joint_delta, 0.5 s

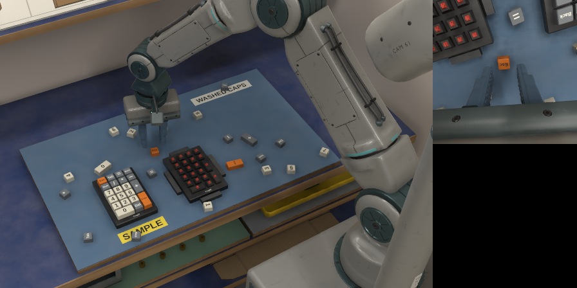R joints -11 41 14 96 -13 44 46, 567 200 58, 0 1 -100, 25 97 1, 30. Torso joints 516. Camera -366 642 1104, 58 -38 -72, -52 -85 3

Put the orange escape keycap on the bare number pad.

R492511491509493479508500
